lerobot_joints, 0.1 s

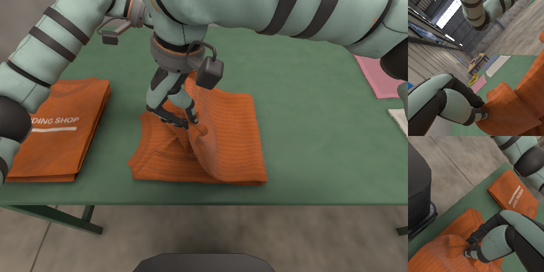R joints 105 34 -61 104 134 -108 39, 385 29 1020, 0 -42 -91, -1 91 -42, 2, tips 10 28 105, 17 41 105, 8 44 106. L joints 77 39 -34 73 136 -85 -25, 585 29 1019, 0 -42 -91, 0 91 -42, 0, tips 13 -29 105, 18 -41 105, 7 -42 105. Torso joints 186. Base. Head 0 45. Camera 176 -2 1291, 55 0 -83, 0 -100 0
{"right_j1.pos": 105.3, "right_j2.pos": 33.7, "right_j3.pos": -61.2, "right_j4.pos": 104.4, "right_j5.pos": 134.5, "right_j6.pos": -107.7, "right_j7.pos": 39.0, "right_grip.pos": 3, "right_thumb_x.pos": 10.5, "right_thumb_y.pos": 27.6, "right_thumb_z.pos": 105.2, "right_index_x.pos": 17.3, "right_index_y.pos": 40.8, "right_index_z.pos": 105.0, "right_middle_x.pos": 7.6, "right_middle_y.pos": 44.3, "right_middle_z.pos": 105.7, "left_j1.pos": 77.1, "left_j2.pos": 38.7, "left_j3.pos": -33.7, "left_j4.pos": 73.2, "left_j5.pos": 135.8, "left_j6.pos": -84.7, "left_j7.pos": -25.2, "left_grip.pos": 0, "left_thumb_x.pos": 12.7, "left_thumb_y.pos": -29.3, "left_thumb_z.pos": 105.2, "left_index_x.pos": 17.6, "left_index_y.pos": -41.0, "left_index_z.pos": 105.1, "left_middle_x.pos": 7.1, "left_middle_y.pos": -42.4, "left_middle_z.pos": 105.2, "t1.pos": 186.4, "forward.pos": 0.0, "left.pos": 0.0, "turn_left.pos": 0.0, "pan.pos": 0.0, "tilt.pos": 44.9}

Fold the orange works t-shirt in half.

{"right_j1.pos": 105.3, "right_j2.pos": 33.6, "right_j3.pos": -61.2, "right_j4.pos": 104.3, "right_j5.pos": 134.5, "right_j6.pos": -107.8, "right_j7.pos": 38.9, "right_grip.pos": 0, "right_thumb_x.pos": 16.2, "right_thumb_y.pos": 61.7, "right_thumb_z.pos": 88.5, "right_index_x.pos": 15.8, "right_index_y.pos": 22.0, "right_index_z.pos": 95.0, "right_middle_x.pos": 4.5, "right_middle_y.pos": 33.3, "right_middle_z.pos": 99.9, "left_j1.pos": 77.0, "left_j2.pos": 38.7, "left_j3.pos": -33.6, "left_j4.pos": 73.2, "left_j5.pos": 135.8, "left_j6.pos": -84.8, "left_j7.pos": -25.2, "left_grip.pos": 0, "left_thumb_x.pos": 16.5, "left_thumb_y.pos": -61.6, "left_thumb_z.pos": 89.3, "left_index_x.pos": 15.7, "left_index_y.pos": -21.7, "left_index_z.pos": 94.6, "left_middle_x.pos": 3.9, "left_middle_y.pos": -32.2, "left_middle_z.pos": 99.2, "t1.pos": 186.4, "forward.pos": 0.0, "left.pos": 0.0, "turn_left.pos": 0.0, "pan.pos": 0.0, "tilt.pos": 45.1}
